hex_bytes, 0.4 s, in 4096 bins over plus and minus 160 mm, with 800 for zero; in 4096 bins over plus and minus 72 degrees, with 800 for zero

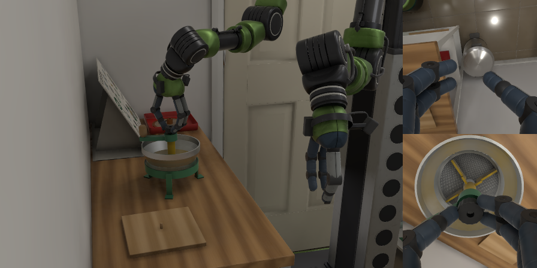R -89 393 1169, 1 100 -1, 85 -2 -52, 21, tips 0 -20 145, 12 16 146, -12 18 146. L 213 360 715, 0 100 0, 4 0 -100, 30, tips 0 24 146, 12 -23 147, -12 -23 147. Base. Camera 569, 0 34 94, 100 1 0

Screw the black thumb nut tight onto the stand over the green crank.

7FF7F87FE80B7F9A81D8A80076182880086981A800872819800800800800800800C35800800800800800800800800800800800800
